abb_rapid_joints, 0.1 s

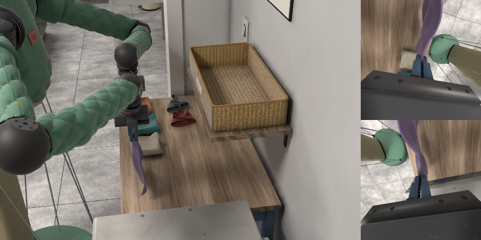R joints 80 75 -101 141 76 -69 -24, 468 -287 1052, 0 18 -98, 100 1 0, 4. L joints 60 25 -82 130 64 -95 11, 467 -86 1049, 0 -14 -99, -100 -1 0, 3. Torso joints 856. Base. Camera 495 -1550 1871, 9 85 -52, 99 -12 -3
T_ROB_R: MoveAbsJ [79.8,75.5,-101.0,140.6,75.9,-69.5,-24.3], vmax, fine, tool0;
T_ROB_R: g_MoveTo 4.2;
T_ROB_L: MoveAbsJ [60.5,24.6,-81.8,129.8,64.2,-95.1,10.8], vmax, fine, tool0;
T_ROB_L: g_MoveTo 3.4;
Set_torso [856.0];
Set_base [0.0,0.0,0.0];

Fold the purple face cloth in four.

T_ROB_R: MoveAbsJ [79.8,75.3,-101.0,140.6,75.9,-69.6,-24.3], vmax, fine, tool0;
T_ROB_R: g_MoveTo 0.0;
T_ROB_L: MoveAbsJ [60.5,24.6,-81.8,129.8,64.2,-95.0,10.7], vmax, fine, tool0;
T_ROB_L: g_MoveTo 5.1;
